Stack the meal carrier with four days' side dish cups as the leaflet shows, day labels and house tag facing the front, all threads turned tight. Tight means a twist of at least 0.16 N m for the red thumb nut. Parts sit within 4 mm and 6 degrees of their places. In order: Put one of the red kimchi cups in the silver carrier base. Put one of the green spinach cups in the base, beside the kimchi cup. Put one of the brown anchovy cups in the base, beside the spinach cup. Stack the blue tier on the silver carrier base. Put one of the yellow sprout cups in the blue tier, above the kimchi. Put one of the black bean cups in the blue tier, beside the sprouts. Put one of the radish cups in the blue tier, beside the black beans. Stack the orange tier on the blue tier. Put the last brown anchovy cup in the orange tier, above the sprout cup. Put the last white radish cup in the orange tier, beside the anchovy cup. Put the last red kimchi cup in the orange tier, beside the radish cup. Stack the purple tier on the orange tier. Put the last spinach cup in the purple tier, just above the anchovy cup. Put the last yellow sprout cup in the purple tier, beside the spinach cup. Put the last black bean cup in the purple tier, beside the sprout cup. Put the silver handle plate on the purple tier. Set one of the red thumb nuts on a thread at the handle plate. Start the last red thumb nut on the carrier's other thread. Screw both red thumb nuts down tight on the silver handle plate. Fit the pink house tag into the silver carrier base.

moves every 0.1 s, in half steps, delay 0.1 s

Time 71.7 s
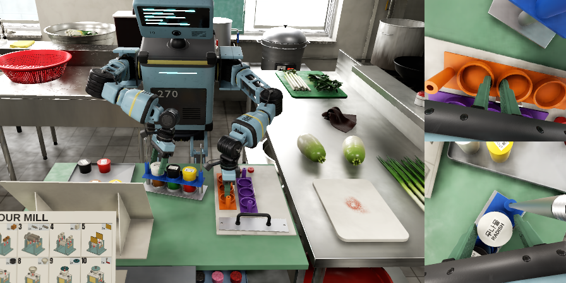C528 R449699558475596485449500586066e394623590 L519718544500600500497500600018e566643603

hold
R500492500 L500490500
R500478500 L500476502500498500500
R498458502 L496452504500494500500
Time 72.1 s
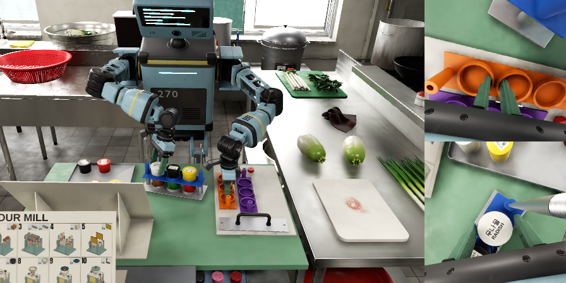C528 R449698558475596485449500586066e394623590 L519716544500600500497500600018e566643603

R492440508 L492430508500490500500e512462502
R472432514500498500500 L486414516500482500500e514452504
R450434516500494500503 L482408526502474502500e514452506
R430446505500492500500 L478406530502468500500
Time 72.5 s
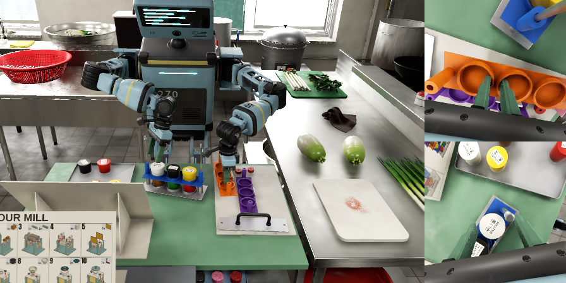C528 R445685560476596484448501585066e390616591 L517701547500600499486501599018e569636604

R416462491500490500500 L476406534502466500500
R406484483502488502500 L474406534502464500500
R404502481502488502500 L474402532502464500500
R406522485500488500500 L470404530502462500500e494448502
